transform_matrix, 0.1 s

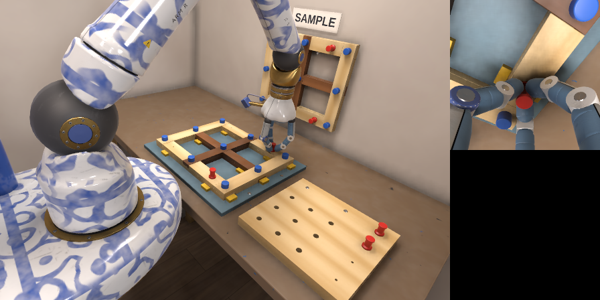R 536 -3 896, 0 0 -100, 100 0 0, 6, tips 0 -10 145, 8 5 145, -11 7 145. Base. Camera -27 -411 1276, 59 63 -51, 75 -65 6
matrix: 0.004 1.000 0.002 0.536 1.000 -0.004 0.000 -0.003 0.000 0.002 -1.000 0.896; gripper: 0.006; thumb: 0.000 -0.010 0.145; index: 0.008 0.005 0.145; middle: -0.011 0.007 0.145
base: 0.000 0.000 0.000

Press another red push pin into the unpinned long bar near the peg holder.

matrix: 0.006 1.000 -0.005 0.536 1.000 -0.006 0.003 -0.003 0.003 -0.005 -1.000 0.893; gripper: 0.000; thumb: 0.000 -0.010 0.146; index: 0.007 0.005 0.145; middle: -0.010 0.007 0.145
